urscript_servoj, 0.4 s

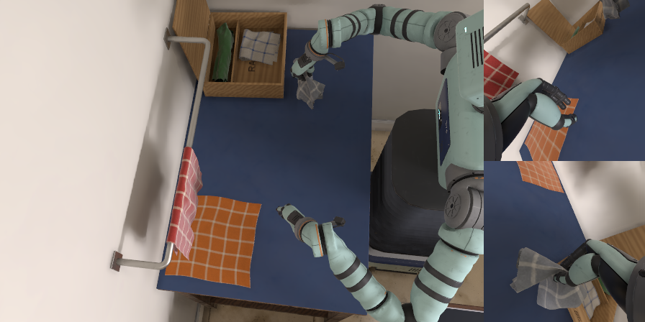R joints 43 44 -17 122 98 -133 73, 463 -208 165, -14 -15 -98, 91 37 -19, 1, tips 10 28 105, 14 41 105, 3 41 106. L joints 23 56 -12 121 84 -76 22, 470 231 122, 11 -9 -99, -76 64 -14, 20, tips 13 -23 104, 17 -55 105, 4 -56 105. Torso joints 227. Base. Camera 453 565 1364, 13 -37 -92, -99 -12 -9
servoj([0.7431, 0.7720, -0.2979, 2.1318, 1.7032, -2.3162, 1.2795]) # right
rq_move(252) # right
set_thumb([0.010, 0.028, 0.105]) # right
set_index([0.014, 0.041, 0.105]) # right
set_middle([0.003, 0.041, 0.106]) # right
servoj([0.4057, 0.9784, -0.2070, 2.1113, 1.4650, -1.3303, 0.3886]) # left
rq_move(192) # left
set_thumb([0.013, -0.023, 0.104]) # left
set_index([0.017, -0.055, 0.105]) # left
set_middle([0.004, -0.056, 0.105]) # left
set_torso([0.227])
set_base([0.000, 0.000, 0.0000])

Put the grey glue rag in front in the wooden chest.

servoj([0.7325, 0.8889, -0.3010, 2.1141, 1.7601, -2.3530, 1.4459]) # right
rq_move(255) # right
set_thumb([0.015, 0.048, 0.099]) # right
set_index([0.016, 0.030, 0.100]) # right
set_middle([0.004, 0.036, 0.103]) # right
servoj([0.4075, 0.9806, -0.2058, 2.1134, 1.4670, -1.3319, 0.3914]) # left
set_thumb([0.013, -0.022, 0.104]) # left
set_middle([0.004, -0.055, 0.105]) # left
set_torso([0.226])
